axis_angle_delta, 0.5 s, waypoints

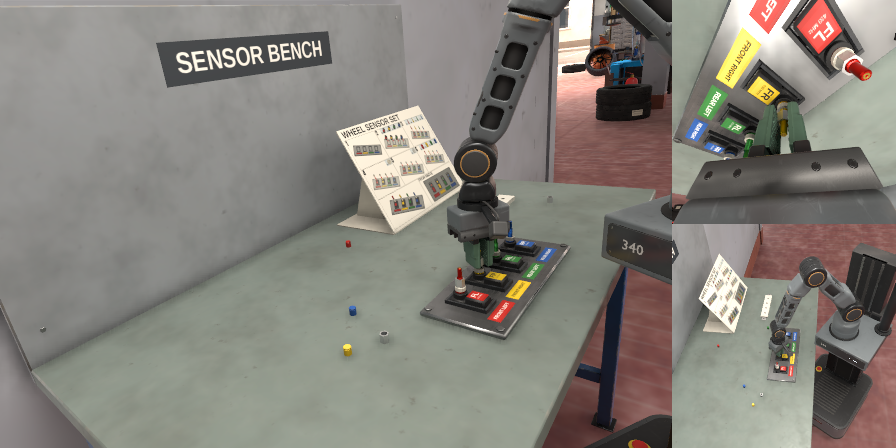R 332 -229 59, 0 0 -100, 99 -13 0, 13. Base. Camera 794 404 435, -28 -90 -34, -93 34 -13

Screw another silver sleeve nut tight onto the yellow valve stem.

position: 0.1 0.0 -0.1; rotation: 0.00 0.00 -1.00 16.0; gripper: 0.0
base: 0.0 0.0 0.0
